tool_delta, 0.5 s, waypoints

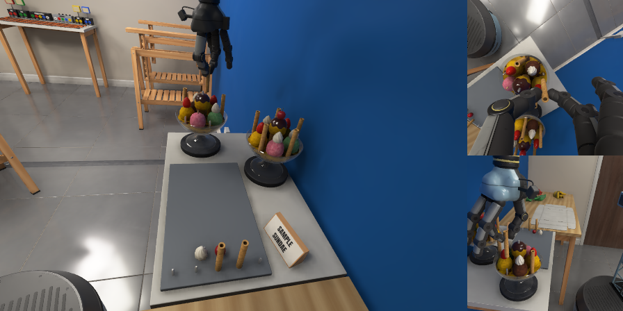R -61 192 738, 3 100 5, 44 -6 90, 7, tips 0 -17 175, 30 96 176, 0 14 178, -30 95 176. Camera 462, 7 59 81, 99 -12 0

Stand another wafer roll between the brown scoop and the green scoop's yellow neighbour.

R501501518499500501493t500509496i500500500m500486494r500500500
